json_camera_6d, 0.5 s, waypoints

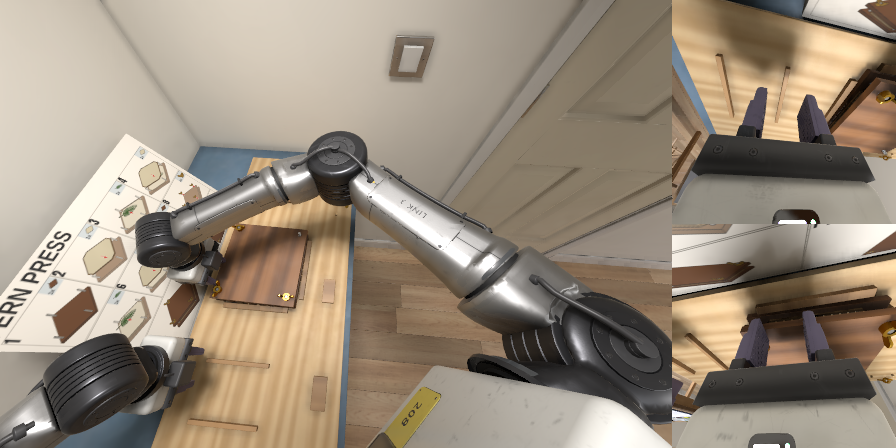R -296 110 537, 0 48 88, 8 -87 48, 44. L -278 265 416, 0 48 88, 8 -88 48, 40. Base. Camera 605, 0 -48 -88
{"right": {"position": [-0.296, 0.110, 0.537], "rotation": [-0.997, -0.071, 0.037, 0.080, -0.875, 0.478], "gripper": 0.044}, "left": {"position": [-0.278, 0.265, 0.416], "rotation": [-0.997, -0.071, 0.041, 0.082, -0.876, 0.476], "gripper": 0.040}, "base": [0.000, 0.000, 0.000]}

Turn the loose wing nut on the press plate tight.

{"right": {"position": [-0.242, 0.128, 0.528], "rotation": [-0.997, -0.070, 0.037, 0.079, -0.875, 0.477], "gripper": 0.044}, "left": {"position": [-0.277, 0.264, 0.417], "rotation": [-0.997, -0.071, 0.039, 0.081, -0.875, 0.477], "gripper": 0.040}, "base": [0.000, 0.000, 0.000]}
